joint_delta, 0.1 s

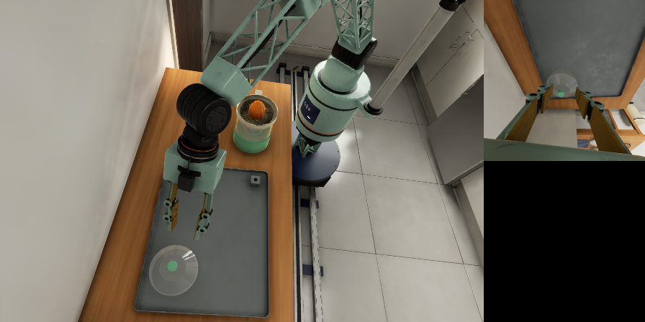R joints -21 40 78 17 39 -36, 965 420 172, 30 32 -90, -71 70 0, 62. Torso joints 25. Base. Camera 1009 666 903, -32 -42 -85, -88 46 10

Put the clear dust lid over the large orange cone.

R494540447508497499500 B500500500
